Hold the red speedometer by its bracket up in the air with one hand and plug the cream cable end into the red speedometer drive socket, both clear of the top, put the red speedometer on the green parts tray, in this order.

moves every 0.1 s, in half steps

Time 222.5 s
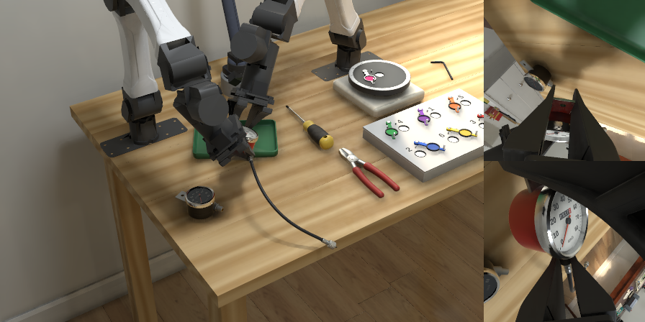C537 R499709527559581499580442516013 L492709543478576439594532506024

R415470786641484538500 L609190243360428532500
R439486722609486528500 L570266287389446526500
R464502650572490516500 L530348342425466519500
R489500582537494507500 L505410403456482514500
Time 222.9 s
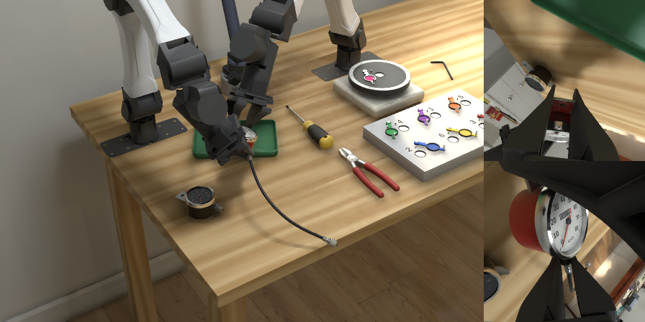C537 R499708526559580498580442517013 L491710544477577440594532506024

R507494523509498499500 L487462462485496508500
R519484487492500493500 L480490502503504505500
R523476459480502490500 L476512530514508502500
R522476457478502489500 L476516537514508502500
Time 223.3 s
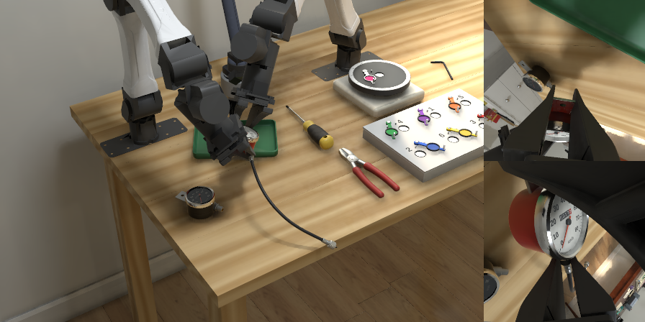C537 R500708525560580495580442517013 L490710546476579444594532506024

R521476460480502490500 L481512528510506501500
R517482480488500492500 L487502508503504503500
R509488497495498494500 L491490489495500503500
R508488500497498495500 L492488487492500504500
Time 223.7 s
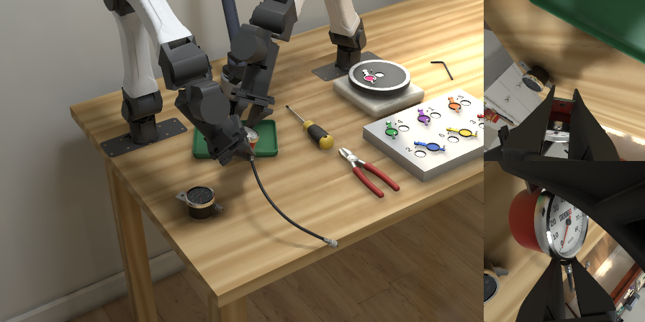C537 R500708525560580495580442517013 L490710546476579443594533506024

L490488486
hold
hold
R509488499497498495527
hold
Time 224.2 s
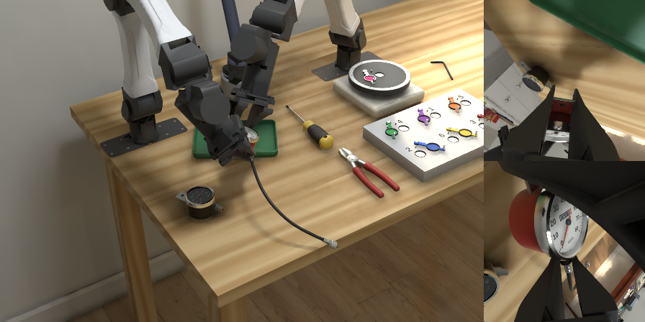C537 R501708525560580495579442517026 L490710546477579443594532506024

hold
R506490500
hold
hold
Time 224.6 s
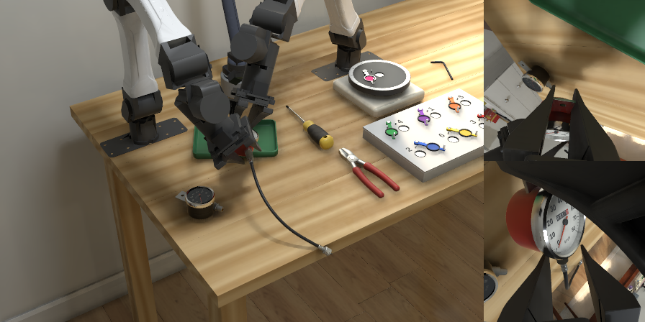C537 R501708525560580495579442517040 L490710546477579443594532506024

R498484499499500497500
R482466498500500500500
R458448493 L492474493491506501500
R433434479501500503500 L494450505488518498500
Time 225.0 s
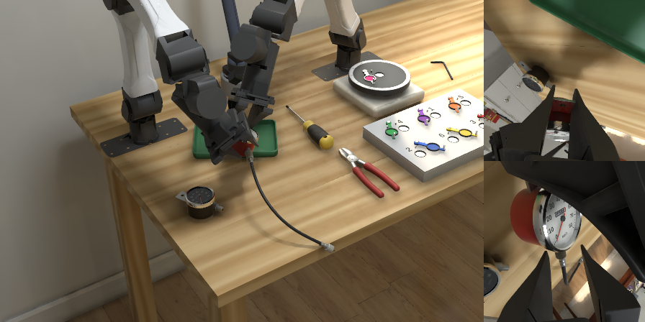C537 R499705525560580495579442517040 L490710546476579443594532506024

R425434472500500500500 L500434521486534491500
R435446473 L503422537483548486500
R453464481 L507422546482558484500
L509434551483564480500
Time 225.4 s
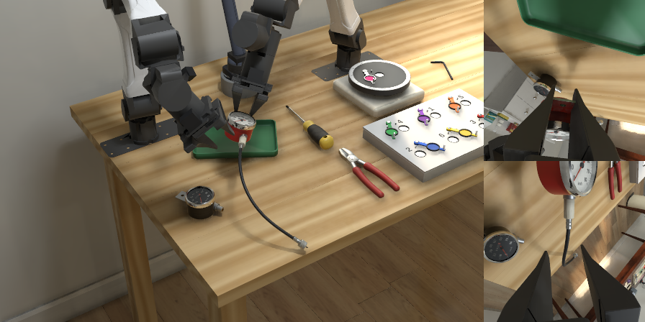C537 R487695520559580495580442517040 L492705553471581449596522482024

R489492495 L511458552484564476500
L510484549487564475500
L510508549491564474500
L509524547493564475500
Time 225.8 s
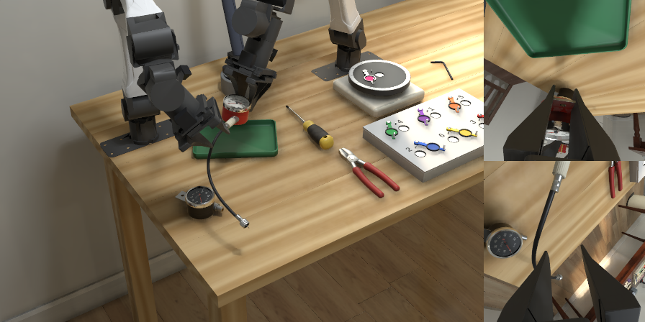C537 R485694520559580495580442517040 L495704564467585459584507447024

L507538546496564474500
L505552544496564474500
L503552539496556478500
L499546529497544484500
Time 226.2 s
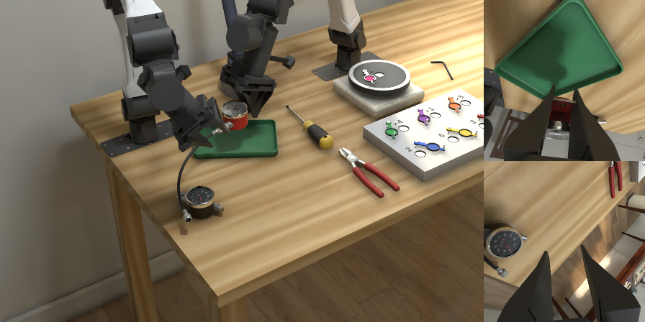C537 R485694520559580495580442517040 L498714572471591471563496422024

L493532515496530492500
L489514503
hold
L488494490
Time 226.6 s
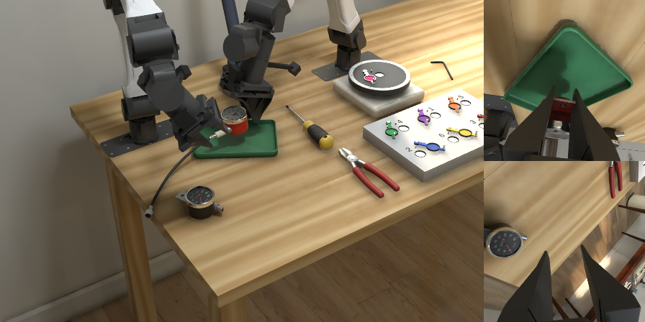C537 R485694520559580495580442517040 L499720577473593476549492413024

hold
hold
L487504490
L489518488
